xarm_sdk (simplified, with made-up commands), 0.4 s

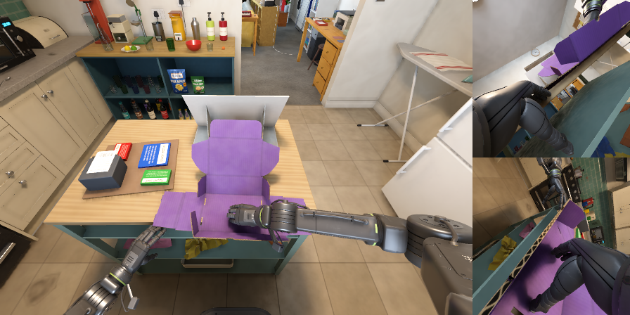R 415 -27 873, 43 0 -90, 6 100 3, 81, tips 12 -11 102, 18 87 105, 3 89 105, -10 90 102, -24 87 86. L 354 270 818, 65 -33 -68, -61 31 -73, 81, tips 13 11 103, 18 -89 104, 4 -90 105, -11 -90 102, -24 -88 86. Base. Head 0 47. Camera 130 1 1493, 68 0 -73, 0 -100 0
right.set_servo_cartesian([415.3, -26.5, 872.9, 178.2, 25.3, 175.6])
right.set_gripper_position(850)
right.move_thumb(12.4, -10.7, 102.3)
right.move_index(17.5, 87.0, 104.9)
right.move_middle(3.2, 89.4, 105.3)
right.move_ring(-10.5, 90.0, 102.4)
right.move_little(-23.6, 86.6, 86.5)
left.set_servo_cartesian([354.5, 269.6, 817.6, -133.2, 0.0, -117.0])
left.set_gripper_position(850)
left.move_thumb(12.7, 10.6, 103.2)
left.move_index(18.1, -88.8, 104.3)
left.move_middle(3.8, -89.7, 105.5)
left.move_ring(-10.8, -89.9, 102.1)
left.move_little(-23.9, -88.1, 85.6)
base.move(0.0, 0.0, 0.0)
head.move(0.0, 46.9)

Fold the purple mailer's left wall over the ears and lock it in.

right.set_servo_cartesian([415.5, -27.8, 866.5, 178.7, 24.9, 175.8])
right.set_gripper_position(756)
right.move_thumb(17.6, -7.2, 102.8)
right.move_index(21.3, 75.6, 107.4)
right.move_middle(3.2, 89.3, 105.3)
right.move_little(-23.7, 86.8, 86.1)
left.set_servo_cartesian([376.2, 261.1, 895.1, -135.9, -0.4, -134.5])
left.move_thumb(12.7, 10.2, 103.3)
left.move_index(18.0, -89.1, 104.3)
left.move_middle(3.7, -90.1, 105.4)
left.move_ring(-10.7, -89.9, 102.2)
left.move_little(-24.0, -88.4, 85.7)
base.move(0.0, -0.1, 0.0)
